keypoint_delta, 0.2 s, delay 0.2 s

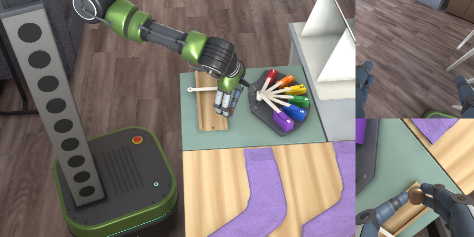R 83 916 931, -2 100 -5, -60 -5 -80, 17, tips 0 -17 144, 12 17 146, -12 18 146. L -242 789 1699, 60 71 36, 51 0 -86, 126, tips 0 75 145, 12 -74 147, -12 -74 147. Base. Camera 1780, -5 71 70, 100 7 0

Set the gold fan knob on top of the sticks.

R542501547488499491519500507t500525488i500477490m500478491 B500500500
